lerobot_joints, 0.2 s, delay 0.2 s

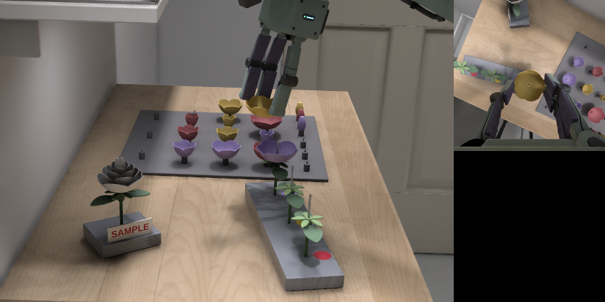R joints -78 108 61 112 75 102 -65, 652 138 1012, 24 11 -97, 43 -90 0, 55. Torso joints 574. Base. Camera 702 1134 1327, 0 -93 -37, -100 -1 3
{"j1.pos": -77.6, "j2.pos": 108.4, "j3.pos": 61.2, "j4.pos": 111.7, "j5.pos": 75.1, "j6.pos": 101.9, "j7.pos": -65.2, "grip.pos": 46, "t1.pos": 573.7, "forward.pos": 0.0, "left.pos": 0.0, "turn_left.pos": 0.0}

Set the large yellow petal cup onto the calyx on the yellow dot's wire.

{"j1.pos": -89.1, "j2.pos": 106.7, "j3.pos": 61.8, "j4.pos": 111.0, "j5.pos": 76.0, "j6.pos": 100.6, "j7.pos": -54.9, "grip.pos": 45, "t1.pos": 574.1, "forward.pos": 0.0, "left.pos": 0.1, "turn_left.pos": 0.0}
